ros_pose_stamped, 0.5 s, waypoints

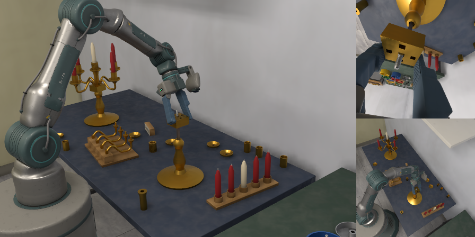R 574 -68 250, -2 -54 -84, 100 -3 0, 59. Base. Camera -338 -1149 841, 58 72 -39, 77 -64 -5
pose: {position: {x: 0.5740, y: -0.0680, z: 0.2500}, orientation: {x: 0.689, y: 0.667, z: -0.204, w: 0.197}}
gripper: {position: 0.0589}
base: {forward: 0.0000, left: 0.0000, turn_left: 0.000}

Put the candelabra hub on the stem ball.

pose: {position: {x: 0.5742, y: -0.0674, z: 0.1933}, orientation: {x: 0.688, y: 0.668, z: -0.204, w: 0.195}}
gripper: {position: 0.0490}
base: {forward: 0.0000, left: -0.0002, turn_left: 0.000}
